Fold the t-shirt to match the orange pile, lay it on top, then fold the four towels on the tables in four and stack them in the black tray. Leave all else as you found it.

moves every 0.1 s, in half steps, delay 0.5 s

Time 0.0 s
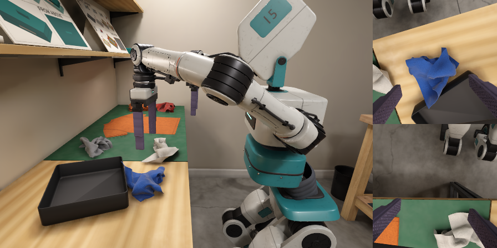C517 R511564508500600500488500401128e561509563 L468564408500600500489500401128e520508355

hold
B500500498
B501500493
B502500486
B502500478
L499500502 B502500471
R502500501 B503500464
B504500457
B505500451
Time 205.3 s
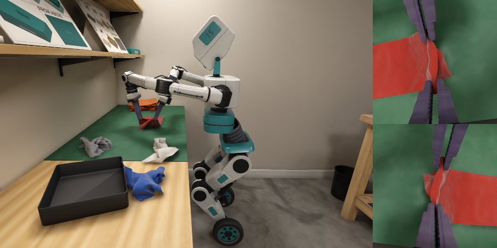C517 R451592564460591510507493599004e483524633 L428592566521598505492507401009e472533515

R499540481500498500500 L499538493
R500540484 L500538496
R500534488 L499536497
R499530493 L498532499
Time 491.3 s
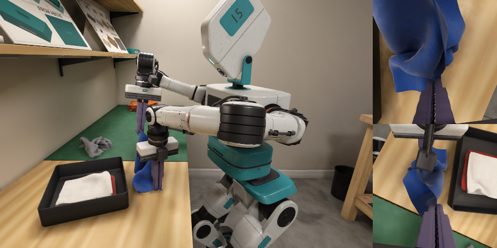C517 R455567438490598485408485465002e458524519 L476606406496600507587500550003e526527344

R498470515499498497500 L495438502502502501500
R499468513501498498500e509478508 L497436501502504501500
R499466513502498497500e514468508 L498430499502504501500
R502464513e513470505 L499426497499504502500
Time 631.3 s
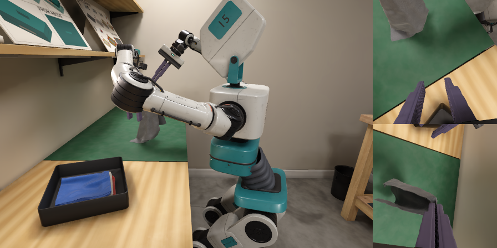C517 R458527512439578487421439502002e549497571 L446561459503598520592505461038e466519377

hold
hold
hold
hold
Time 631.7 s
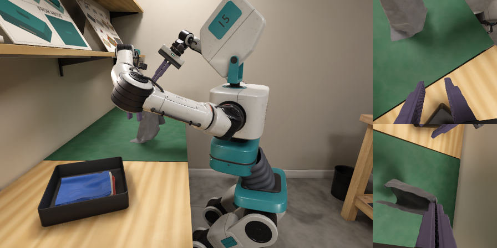C517 R458527512439578487421439502002e549497571 L446561459503598520592505461038e466519377

hold
hold
hold
hold
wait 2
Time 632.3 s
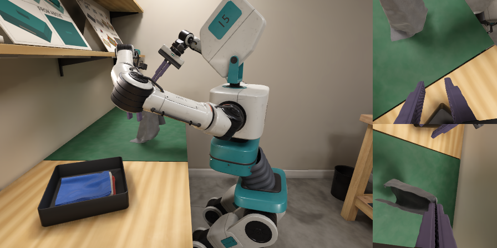C517 R458527512439578487421439502002e549497571 L446561459503598520592505461038e466519377

hold
hold
hold
hold
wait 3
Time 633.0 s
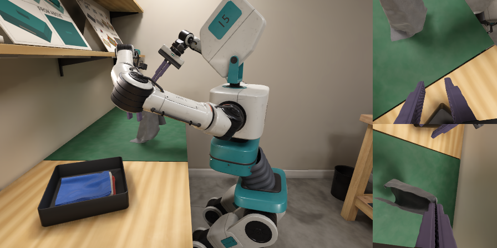C517 R458527512439578487421439502002e549497571 L446561459503598520592505461038e466519377

hold
hold
hold
hold
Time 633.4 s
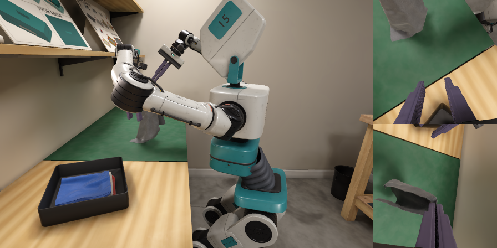C517 R458527512439578487421439502002e549497571 L446561459503598520592505461038e466519377

R500506500e504494497
R499512502
R498514503
R497516505501500498500
R497518505
R496518507
R494518510
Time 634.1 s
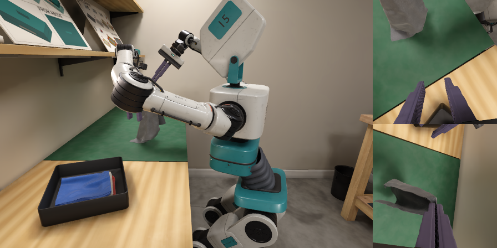C517 R457527512439578487421439502002e550497571 L446561459503598520592505461038e466519377

R492518509
R491520511501502498500
R489520515
R488518516499500497500
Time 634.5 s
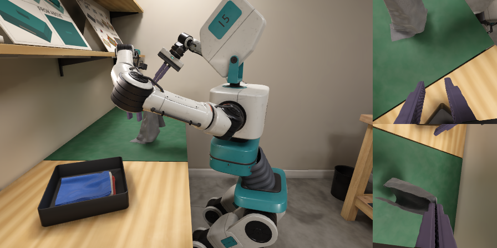C517 R457530513440579487421439502002e549497572 L446561459503598520592505461038e466519377

R487516520
R484516525
R480514528
R475514532501500498500
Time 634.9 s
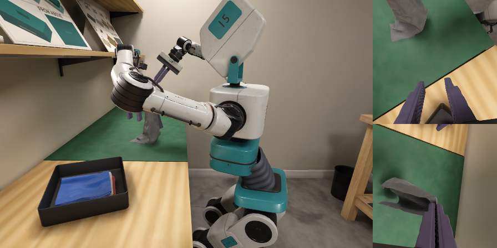C517 R456534515440579487420439502002e549499573 L446561459503598520592505461038e466519377

R474514534
R476514535
R476512535500500500500
R476510535499500497500
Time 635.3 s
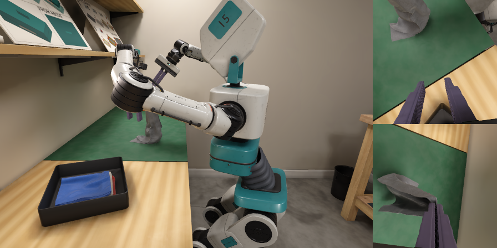C517 R452539519441580488419441503002e548502575 L446561459503598520592505461038e466519377

R476510535
R476508535501500498500
R478508536501502498500
R480510535501502498500e492504498
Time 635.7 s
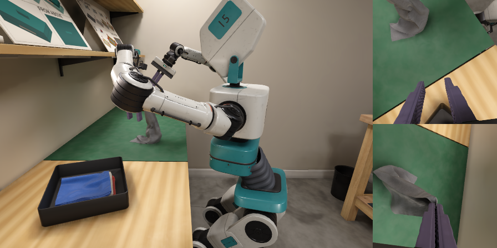C517 R447542527442580488419442502002e546506577 L446561459503598520592505461038e466519377

R481510533502500497500e492506498
R483512534e491508500
R486520533499500497500e492512502
R487526536497500496500e494516506
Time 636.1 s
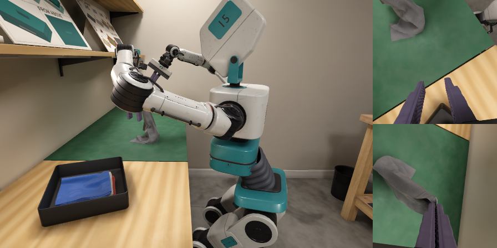C517 R442544534443581487418443503002e544509578 L446561459503598520592505461038e466519377

R489530535497498496500
R490534534500498496500
R490534534500500496500
R492536530
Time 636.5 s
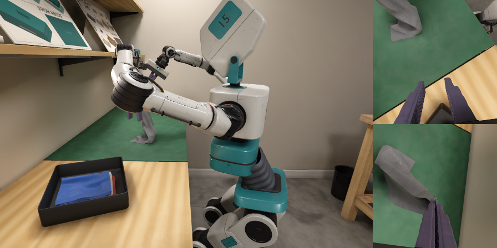C517 R438547542445583488416445503002e542510577 L446561459503598520592505461038e466519377

R493534528499500497500
R494532527497500496500
R495530525497500496500
R497528521499498497500
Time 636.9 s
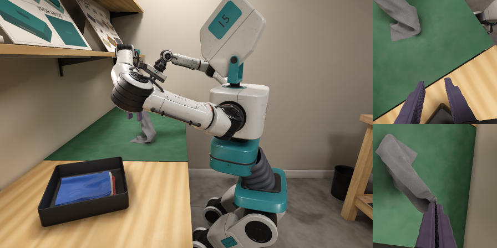C517 R435553550448584486415448503002e541514579 L446561459503598520592505461038e466519377

R498526520499498497500
R497526517499500497500
R496526516498500495500
R498524515
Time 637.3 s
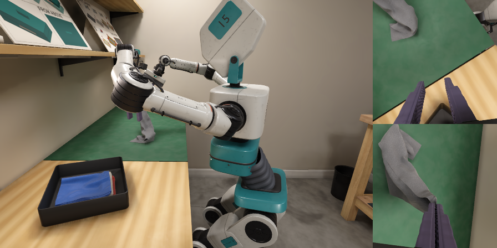C517 R434560556450586485413450503002e539518580 L446561459503598520592505461038e466519377

R499522513
R499520513499500497500
R499518511
R498516508499498497500
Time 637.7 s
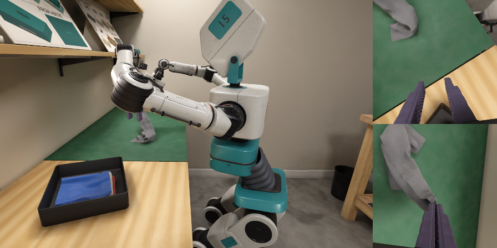C517 R433566560452586484412452503002e539522581 L446561459503598520592505461038e466519377

R501514507
R501510503
hold
hold
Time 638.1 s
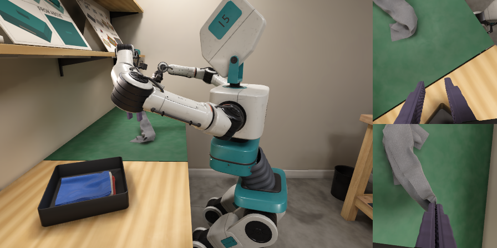C517 R433571563454587484411454503002e537524581 L446561459503598520592505461038e466519377

hold
R502492497500502500500 L505500503502494501500
R502484492500504500500 L511500504503490502500
R503478490500504500500 L516500504505488503500
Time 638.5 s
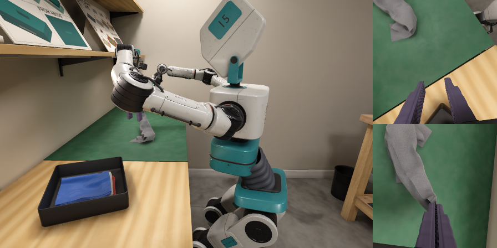C517 R433575565456588482411455503002e537526581 L446561459503598520592505461038e466519377

R504478489500504500500 L517500507505486503500
R504476489500506500500 L516500509505482503500
R504476489499506502500 L518500508507482504500
R504474484501506503500 L520500509507480504500
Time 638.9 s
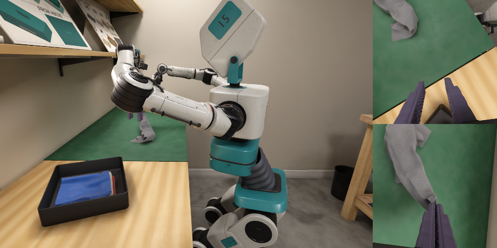C517 R433573564455588483411455504002e537525581 L447561459502598521593506463038e466519377

R504470484502508501500e506478494 L520500509507480504500
R505470482500508500500e505474491 L522500510507478504500
R505470480500508500500 L522500510509476505500
R505470480499508502500 L523502513509476505500
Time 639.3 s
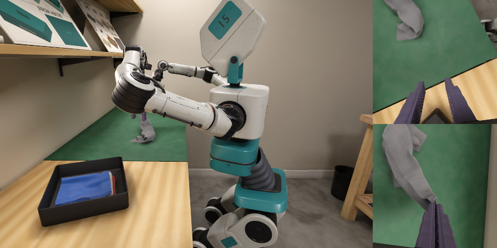C517 R434568562455588485411455507002e538523581 L451561461497597525596510475038e467518374

R505468480501508503500 L522502514509476505503
R506466478501508503500 L523502515509476505500
R506466476500508500500 L523502515509474505500
R506466476500508500500 L521502516509472505500
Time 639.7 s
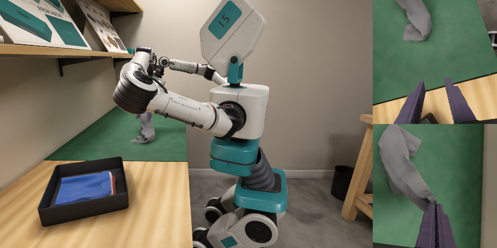C517 R435562558453587488412454512002e539518580 L455561463489595529599514492038e469518372

R506468476502510501500 L521502516509472505500e508474511
R506466473501510503500 L520502518510472506500
R507466472501510503500 L520500518510472506500
R506468473499510502500 L519502520510470506500
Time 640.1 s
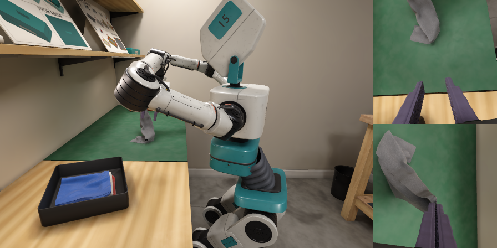C517 R436556554451587491414453517002e540514578 L460561465480593532598518509041e471516371

R506468473500510500500 L516504520510470506500
R507468472500510500500 L516504520510468506500
R506468469502510501500 L516504520510468506500
R506470469502512501500 L515504522512468507500
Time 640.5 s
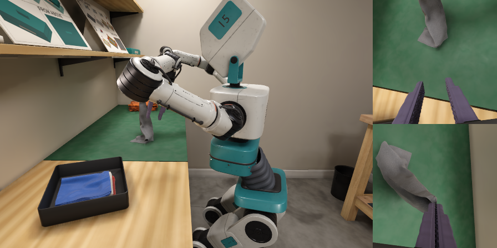C517 R437548548449586495416451524002e540509575 L465562470468589533592521533041e472511374

R506470469502512501500 L515506522512466507500e515456559
R506472469500510500500 L515506522512466507500e520454566
R506472469500510500500 L515506522510468506503
R506472469502512501500 L514506524510468506500
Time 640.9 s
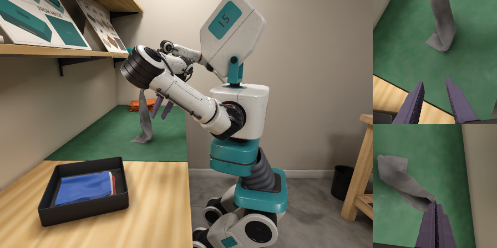C517 R439541542448586500418451530002e540504571 L469563474456585530580522555041e472504381

R506472469502512501500 L512508523510468506500
R505474471502510501500 L512508523512470507500
R505476471500510500500e498476467 L512508523510470506500
R504478468500510500500 L512508523510470506500
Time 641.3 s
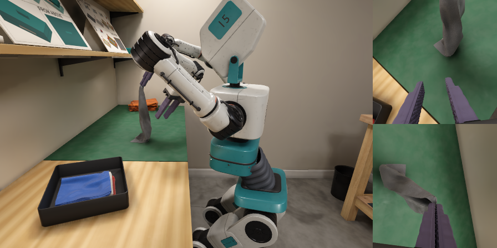C517 R440534535448585505421450536002e538499566 L472564479445579525563520575041e475495395

R506478469502510501500 L511508522510472506500
R505478471502508501500 L509510521510474506500
R505478471501508503500 L509510521509474505500
R504480472500508500500 L508508523509476505500
